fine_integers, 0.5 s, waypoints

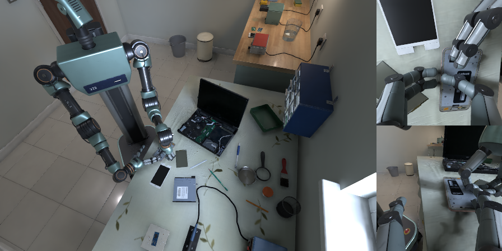R 425 83 766, -44 87 -23, 87 47 12, 126, tips 0 -75 146, 12 74 147, -12 74 147. L 492 166 761, -8 -8 -99, -87 -47 11, 5, tips 0 12 129, 12 -11 130, -12 -11 130. Camera 1062 112 1804, -56 21 -80, 42 91 -5
42514,8310,76581,-8926,-16667,-8627,12610,0,-7500,14553,1151,7365,14673,-1152,7415,14650,49180,16635,76076,26040,-15494,-342,536,0,1188,12928,1152,-1065,13033,-1151,-1052,13038

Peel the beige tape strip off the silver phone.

42270,8152,75550,-9575,-16360,-7857,12610,0,-7487,14560,1152,7360,14675,-1152,7769,14506,49344,16652,75415,26032,-15485,-362,544,0,1198,12919,1151,-1089,13098,-1152,-1055,13098
